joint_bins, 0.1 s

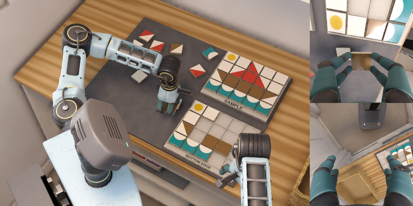R joints -28 135 56 115 -48 88 146, 372 -175 335, 0 0 -100, 0 100 0, 112, tips 19 -66 131, 19 66 131, -19 66 131, -19 -66 131. L joints 98 68 -111 115 -93 77 -96, 421 287 84, 0 1 -100, -79 -61 0, 41, tips 18 28 130, 19 -29 131, -19 -29 131, -19 28 131. Torso joints 698. Base. Camera -41 -523 1509, 25 50 -83, 87 -50 -4

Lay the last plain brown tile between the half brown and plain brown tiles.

128 128 128 128 128 128 128 255 128 128 128 128 128 128 128 128 128 128 128 128 125 111 131 119 129 127 132 61 128 128 128 128 128 128 128 128 128 128 128 128 128 128 128 128
